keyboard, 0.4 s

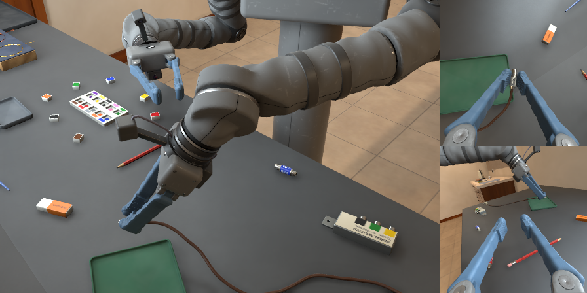R -109 472 799, 34 9 -94, -94 0 -34, 28. L -137 512 497, -57 82 0, -2 -2 100, 11. Camera 587, -1 61 80, 100 1 0

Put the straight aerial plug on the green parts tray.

L> a2 f35 s36 q6 x11
